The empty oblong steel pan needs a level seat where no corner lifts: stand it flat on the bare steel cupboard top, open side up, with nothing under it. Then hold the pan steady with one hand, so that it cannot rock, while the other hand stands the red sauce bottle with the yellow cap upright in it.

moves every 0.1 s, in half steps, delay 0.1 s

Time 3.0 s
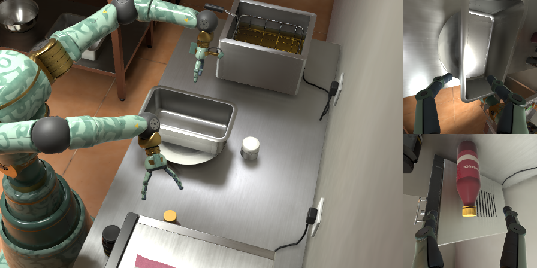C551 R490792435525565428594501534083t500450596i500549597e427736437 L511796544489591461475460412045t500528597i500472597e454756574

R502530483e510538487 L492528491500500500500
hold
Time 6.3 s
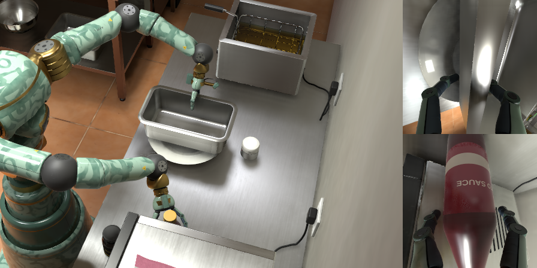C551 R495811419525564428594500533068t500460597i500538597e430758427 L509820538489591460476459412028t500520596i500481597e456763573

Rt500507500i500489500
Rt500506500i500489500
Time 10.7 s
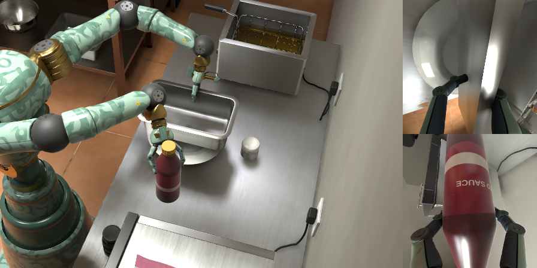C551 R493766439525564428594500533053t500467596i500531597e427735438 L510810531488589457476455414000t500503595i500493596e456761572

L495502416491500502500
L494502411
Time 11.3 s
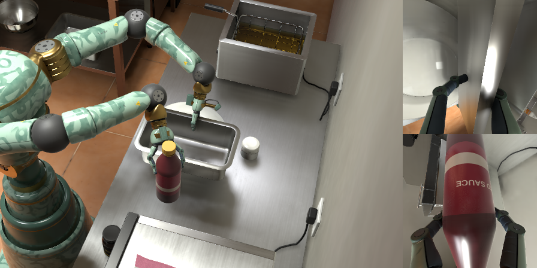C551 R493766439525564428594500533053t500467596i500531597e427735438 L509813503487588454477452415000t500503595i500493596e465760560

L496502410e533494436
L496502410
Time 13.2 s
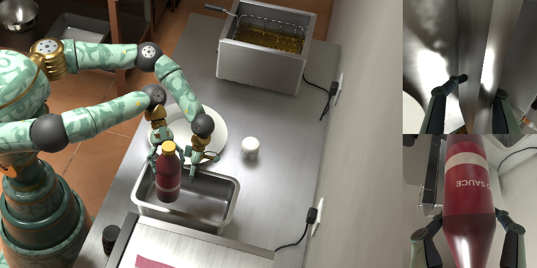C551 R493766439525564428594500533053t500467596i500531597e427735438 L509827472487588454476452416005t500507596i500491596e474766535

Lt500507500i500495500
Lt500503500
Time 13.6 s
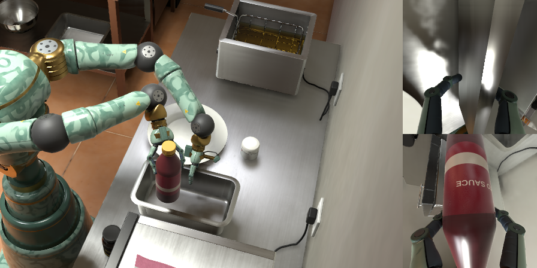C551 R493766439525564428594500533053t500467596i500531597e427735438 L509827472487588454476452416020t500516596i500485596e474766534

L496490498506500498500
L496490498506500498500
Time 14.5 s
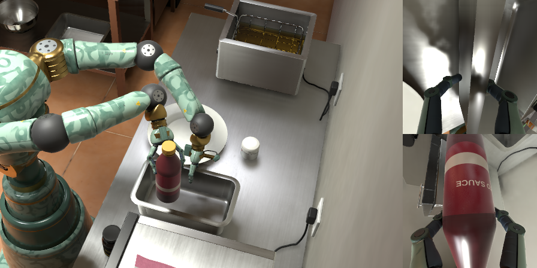C551 R493766439526564428594500534053t500467596i500531597e427735438 L509825472488590458475457413019t500515596i500485596e474764534

R493506511502478499500 Lt500496500
R493508516502470499500e488490479 Lt500496500i500504500
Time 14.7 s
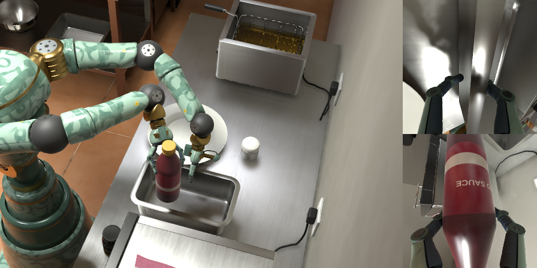C551 R493767440531564430591500541053t500467596i500531597e426734436 L509825472488590458475457413013t500512596i500488596e474764534

R493510519500464500500 Lt500496500i500504500
R494510521500462500500 Lt500496500
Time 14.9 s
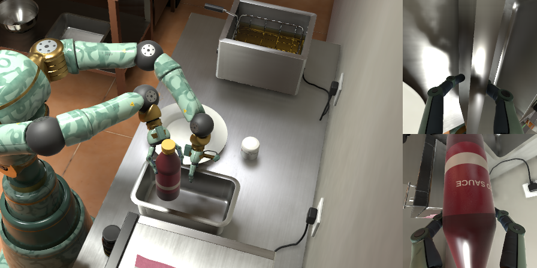C551 R493768442540564435585500552053t500467596i500531597e424733433 L509825472488590458475457413009t500509596i500490596e474764534

R494512521500462500500 Lt500496500i500504500
R493512519500462500500 Lt500496500i500504500
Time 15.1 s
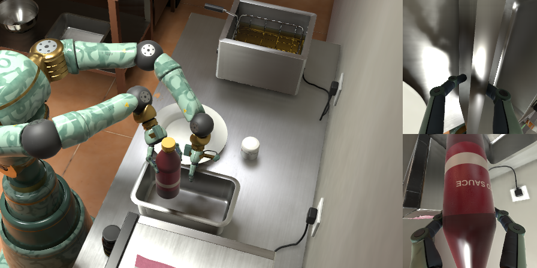C551 R493769445549564441577500564053t500467596i500531597e423732430 L509825472488590458475457413005t500507596i500492596e474764534

R493512519500462500500 Lt500496500i500504500
R494512521500462500500 Lt500496500i500499500
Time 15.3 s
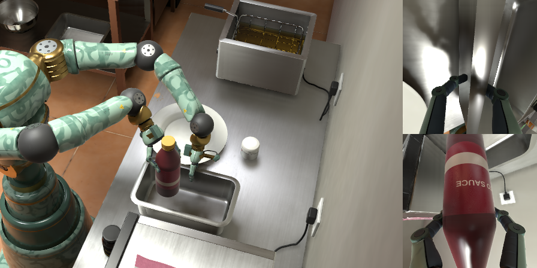C551 R493771447556564448567500574053t500467596i500531597e422732427 L509825472488590458475457413002t500506596i500493597e474764534

R494512521500462500500 Lt500496498i500507497
R494512518502462499500e489502478 Lt500492495i500514493
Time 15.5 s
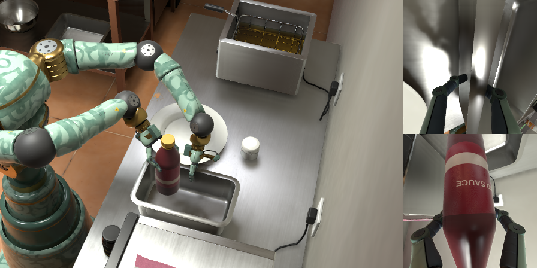C551 R492773449563564457556500583053t500467596i500531597e421733424 L509825472488590458475457413001t500505597i500493597e474764534

R494512518502462499500e489504478 Lt500488492i500520488
R495510519500462500500 Li500518490
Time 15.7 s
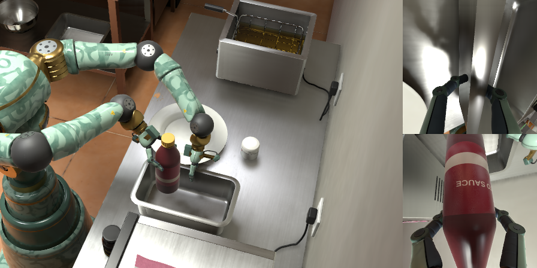C551 R492774452569564467544499590053t500467596i500531597e419733422 L509825472488590458475457413000t500504596i500494596e474764534

R494512521500462500500 Lt500488493i500518490
R494512518500462500500
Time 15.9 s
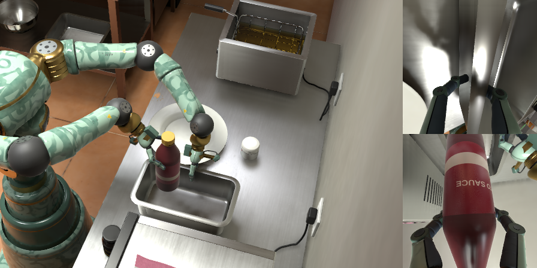C551 R492775454573564476531500595053t500467596i500531597e418734419 L509825472488590459475457413000t500504596i500494596e474764534

R494518518500464500500
R494530518500466500500
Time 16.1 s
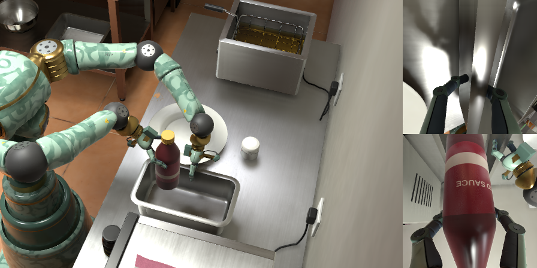C551 R492777456575564484521500598053t500467596i500531597e418734418 L509825472488590459475457413000t500504596i500494596e474764534

R496548514500472500500
R495566507500484500500
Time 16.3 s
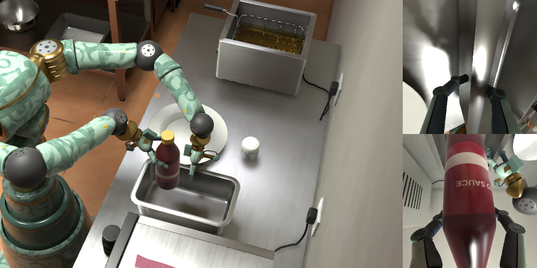C551 R492781458576564493509500600053t500467596i500531597e418737415 L509825472488590459475457413000t500504596i500494596e474764534

R496578501
R497580500e520548502
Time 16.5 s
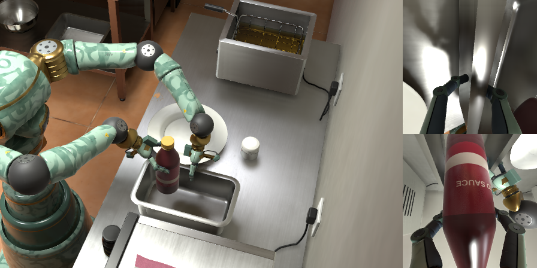C551 R492788458576565497505500600053t500467596i500531597e419741414 L509825472488590459475457413000t500504596i500494596e474764534

R497576500e517546502
R497566500e514546501
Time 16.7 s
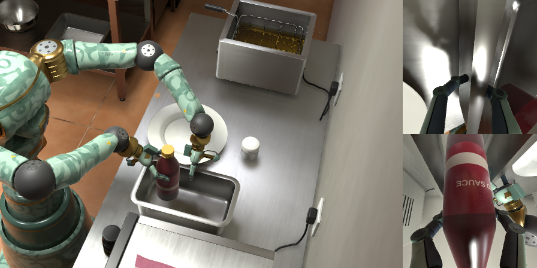C551 R492799458576565497505500600053t500467596i500531597e422748414 L509825472488590459475457413000t500504596i500494596e474764534

R496554498e512536505
R494538499e508528504
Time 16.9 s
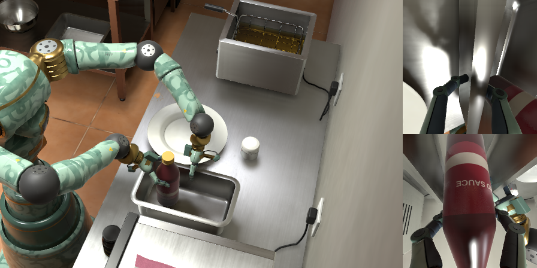C551 R492806458576565496505500600053t500467596i500531597e423752414 L509825472488590458475457413000t500504596i500494596e474764534

R497526500e507524502
R496522498e506520501
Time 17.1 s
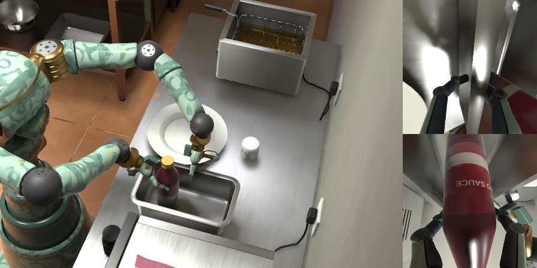C551 R492809458576565496505500600053t500467596i500531597e423755414 L509825472488590459475457413000t500504596i500494596e474764534

R496516498e504512502
hold
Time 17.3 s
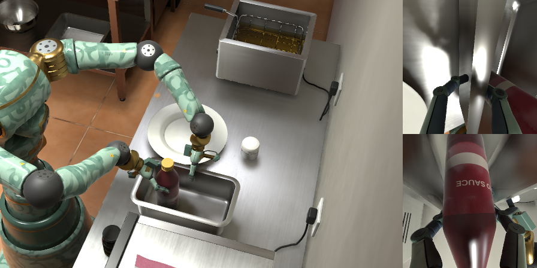C551 R492811458576564496505500600053t500467596i500531597e423756414 L509825472488590458475457413000t500504596i500494596e474764534

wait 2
Rt500514500i500478496
R497500500t500499500i500500501
Rt500498500i500502500
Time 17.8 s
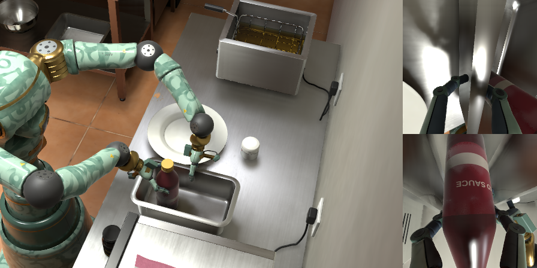C551 R492811458576564496505500600056t500465596i500532597e423756415 L509825472488590459475457413000t500504596i500494596e474764534

Rt500496500i500504500
Rt500491500i500509500
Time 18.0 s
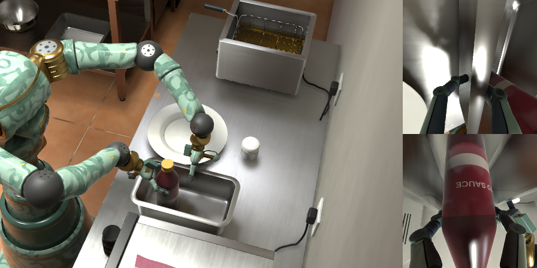C551 R492811458576565496505500600060t500463596i500534597e424756415 L509825472488590459475457413000t500504596i500494596e474764534

Rt500485499i500516499
Rt500490500i500512500
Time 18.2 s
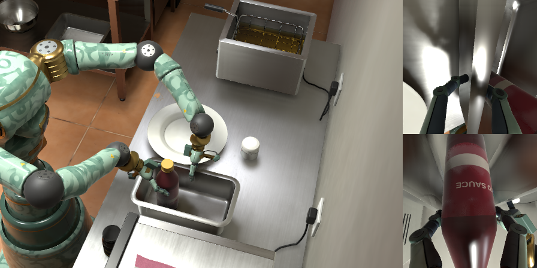C551 R492811458576565496505500600076t500455596i500542598e424756415 L509825472488590459475457413000t500504596i500494596e474764534

Ri500507499
hold
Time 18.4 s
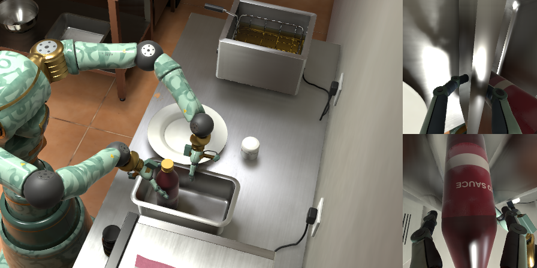C551 R492811458576565496505500600083t500450596i500548597e424756415 L509825472488590459475457413000t500504596i500494596e474764534

hold
Rt500501500
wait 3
R497498500
hold
R498498501
hold
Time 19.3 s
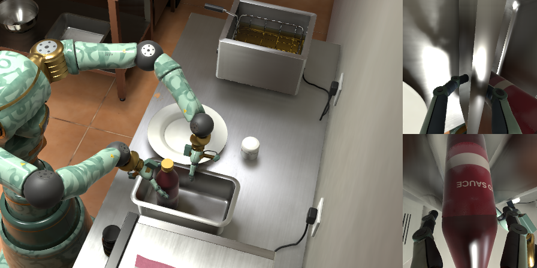C551 R492811458576565496505500600083t500452596i500549597e424756415 L509825472488590459475457413000t500504596i500494596e474764534

hold
hold
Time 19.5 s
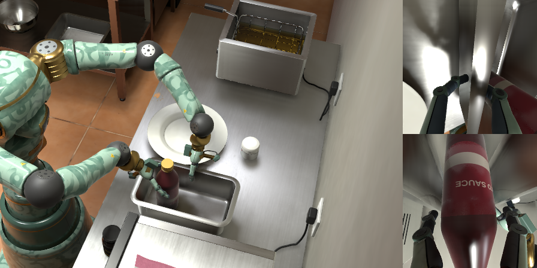C551 R492811459576565496505500600083t500452596i500549597e424756415 L509825472488590459475457413000t500504596i500494596e474764534

R486486499 Lt500493497i500509496
R473474499 L497494500t500501500i500501500
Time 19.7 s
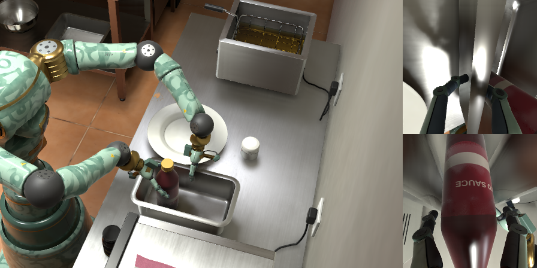C551 R491810459576565496505500600083t500452596i500549597e423756414 L509825472488590459475457413000t500504596i500494596e474764534

R463462499 Lt500502500i500498500
R457452502 L497494500t500504500i500496500
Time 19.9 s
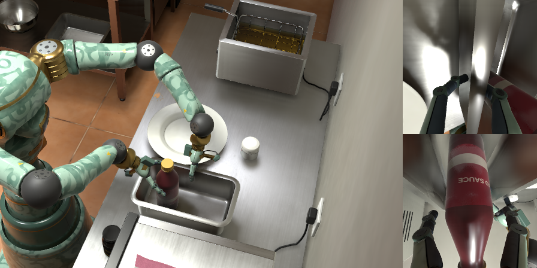C551 R488806458576565496505500600083t500452596i500549597e422753413 L509825472488590458475457413002t500506596i500493597e474764534

R456446503 L494494499t500511500i500490500
R459444500 L496492501t500523500i500477500
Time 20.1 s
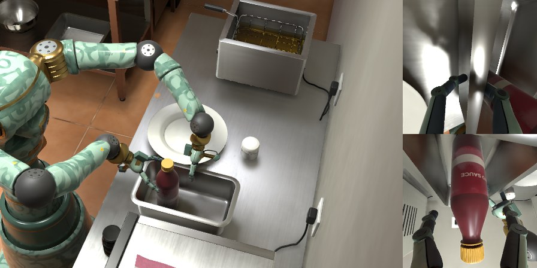C551 R484802459576565496505500600083t500452596i500549597e421751412 L509825472488590458475457413006t500508596i500491596e474764534

R463440499 L497482503t500531500i500468500e501486494
R467438501 L499468506t500527500i500471500e500484500
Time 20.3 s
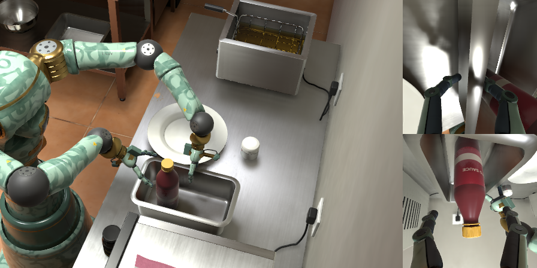C551 R480794459576565496505500600083t500452596i500549597e417745410 L509823472488590458476457413043t500528597i500473598e474762534

R470436501 L499452511t500518499e498478510
R473438502 L501438517
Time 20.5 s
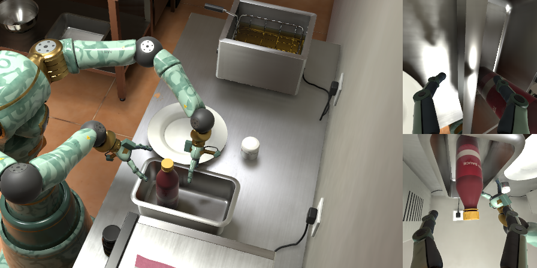C551 R477790459576565497505500600083t500452596i500549597e415742409 L509820472488590458475457413069t500540597i500460598e474761535

R477448501 L504428523
R482462500 L505426525t500501500
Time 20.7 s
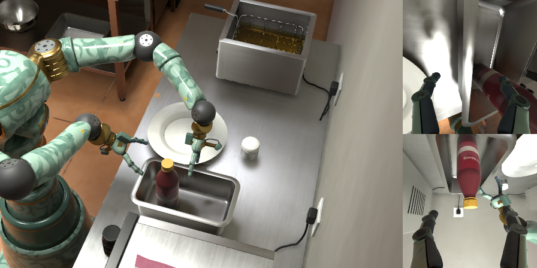C551 R474782459576564496505500600083t500452596i500549597e412736408 L510811475488590458475457413079t500545596i500455597e473756538

R487478500 L505428525
L504434523
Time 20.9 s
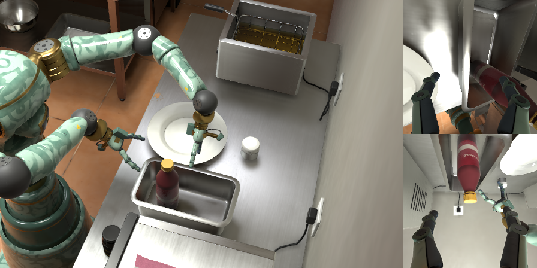C551 R473780459576565496505500600083t500452596i500549597e411735408 L511805477488590458475457413079t500545596i500455597e472755539

L501446520
L500460516
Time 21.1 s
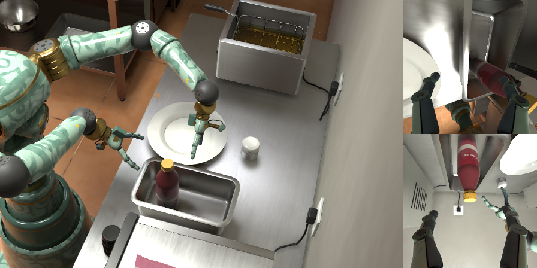C551 R473780459576565496505500600083t500452596i500549597e410735408 L511799480488590458475457413080t500546596i500455597e471752542

L499478508
hold
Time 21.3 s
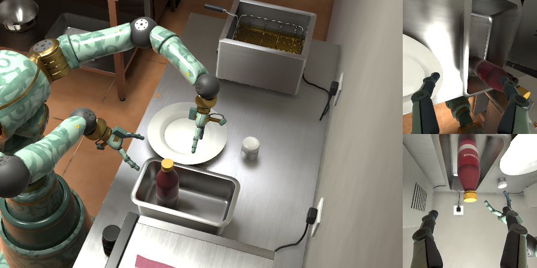C551 R473780459576565496505500600083t500452596i500549597e410735408 L512795481488590458475457413080t500546596i500455597e471750543

hold
hold
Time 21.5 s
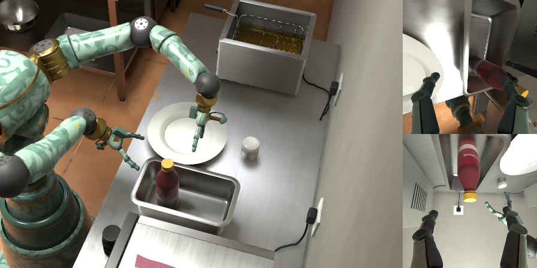C551 R473780459576565496505500600083t500452596i500549597e410735408 L512795481488590458475457413080t500546596i500455597e471750543

R497498500
hold
